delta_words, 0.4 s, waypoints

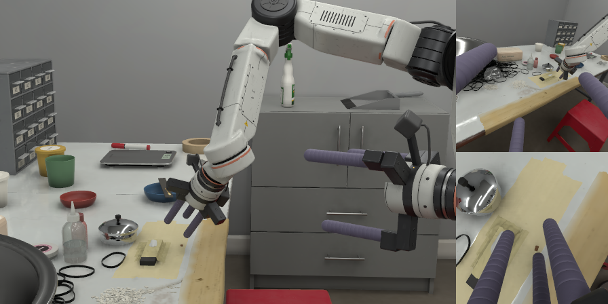R -103 491 1355, -44 77 47, 38 -32 87, 44. L 147 246 860, -77 7 64, 58 -34 74, 116. Camera 544, 0 24 97, 100 0 0

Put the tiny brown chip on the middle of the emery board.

R left 11 down 14 away 6 L right 0
